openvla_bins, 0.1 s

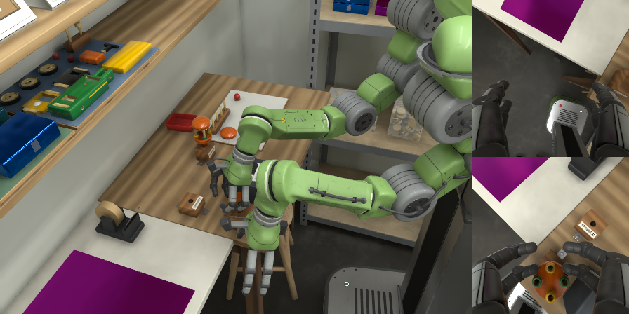R -33 123 1183, -33 80 50, -40 -60 70, 35, tips 18 -26 131, 18 26 131, -18 26 131, -18 -26 131. L 34 233 982, -19 75 64, -8 -66 75, 126, tips 18 74 147, 18 -74 147, -18 -74 147, -18 74 147. Base. Camera 979, -7 -74 -66

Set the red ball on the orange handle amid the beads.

128 128 128 128 128 128 73 128 128 128 128 128 128 128 128 128 128 128 128 128 128 128 128 128 128 255 128 128 128 128 128 128 128 128 128 128 128 128 128 128 128
